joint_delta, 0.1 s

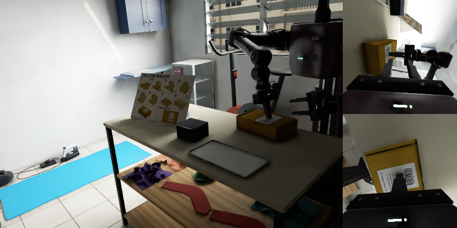R joints 99 12 -107 92 -63 15 82, 448 51 892, -8 21 -97, 100 -1 -8, 0. L joints 15 64 -16 99 -62 44 121, 465 203 978, 12 -96 -26, 3 -26 97, 40. Torso joints 700. Base. Camera 1349 909 1337, -39 -86 -32, -89 44 -9

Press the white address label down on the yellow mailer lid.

R493491495478503502487500 L499500500501500500500500 B500500500
